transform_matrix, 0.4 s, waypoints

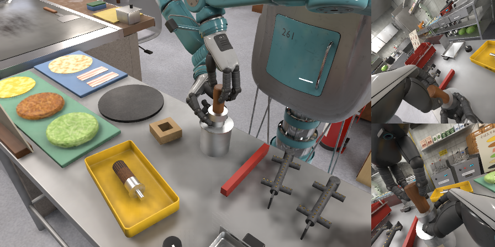R 440 -7 100, 5 90 -42, 100 -6 0, 21, tips 15 23 124, 17 72 126, 7 45 62. L 440 -1 177, 0 0 -100, -9 -100 0, 23, tips 15 -28 124, 24 -66 125, 6 -66 125. Base. Camera 864 415 544, -48 -62 -62, -79 61 1
right matrix: 0.024 0.998 0.052 0.440 0.422 -0.057 0.905 -0.007 0.906 0.000 -0.422 0.100; gripper: 0.021; thumb: 0.015 0.023 0.124; index: 0.017 0.072 0.126; middle: 0.007 0.045 0.062
left matrix: 0.996 -0.088 0.001 0.440 -0.088 -0.996 0.000 -0.001 0.001 0.000 -1.000 0.177; gripper: 0.023; thumb: 0.015 -0.028 0.124; index: 0.024 -0.066 0.125; middle: 0.006 -0.066 0.125
base: 0.000 0.000 0.000

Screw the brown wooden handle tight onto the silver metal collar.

right matrix: 0.022 0.998 0.053 0.440 0.419 -0.057 0.906 -0.006 0.908 0.002 -0.420 0.100; gripper: 0.006; thumb: 0.017 0.046 0.118; index: 0.018 0.049 0.119
left matrix: 0.635 -0.772 0.003 0.441 -0.772 -0.635 -0.009 -0.001 0.009 0.003 -1.000 0.178; gripper: 0.008; thumb: 0.017 -0.054 0.115; index: 0.022 -0.054 0.121; middle: 0.006 -0.053 0.120
